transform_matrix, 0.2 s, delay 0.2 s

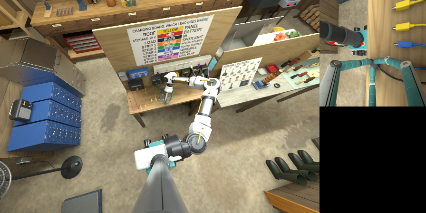R 471 -186 17, -44 27 -86, 73 -46 -52, 10, tips 0 -12 198, 9 4 198, -11 5 198. Base. Camera 39 -22 1049, 36 -9 -93, -24 -97 0
matrix: 0.530 0.726 -0.439 0.471 0.848 -0.456 0.271 -0.186 -0.003 -0.516 -0.857 0.017; gripper: 0.010; thumb: 0.000 -0.012 0.198; index: 0.009 0.004 0.198; middle: -0.011 0.005 0.198
base: 0.000 0.000 0.000

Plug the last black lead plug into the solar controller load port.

matrix: 0.468 0.699 -0.541 0.474 0.883 -0.375 0.281 -0.186 -0.007 -0.609 -0.793 0.014; gripper: 0.013; thumb: 0.000 -0.013 0.198; index: 0.011 0.005 0.198; middle: -0.012 0.006 0.198
